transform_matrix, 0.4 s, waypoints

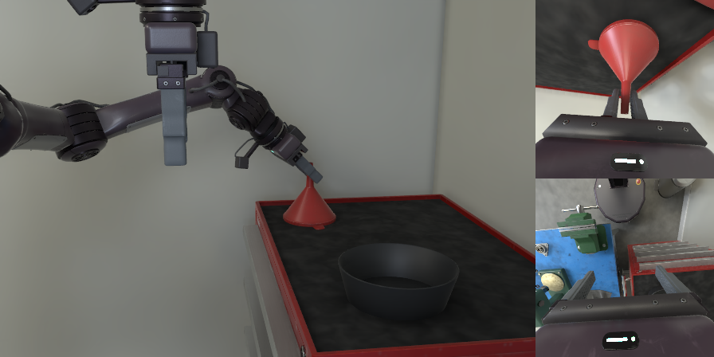R 376 19 288, 0 0 -100, 0 100 0, 110. L 644 604 97, 69 14 -71, -20 98 0, 19. Camera 395 -600 404, 12 96 -25, 99 -12 0
right matrix: -1.000 0.000 -0.002 0.376 0.000 1.000 -0.002 0.019 0.002 -0.002 -1.000 0.288; gripper: 0.110
left matrix: -0.694 -0.203 0.691 0.644 -0.144 0.979 0.144 0.604 -0.706 0.000 -0.708 0.097; gripper: 0.019

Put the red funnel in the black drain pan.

right matrix: -1.000 0.000 -0.001 0.376 0.000 1.000 -0.001 0.019 0.001 -0.001 -1.000 0.288
left matrix: -0.694 -0.203 0.690 0.645 -0.144 0.979 0.143 0.603 -0.705 0.000 -0.709 0.108; gripper: 0.012
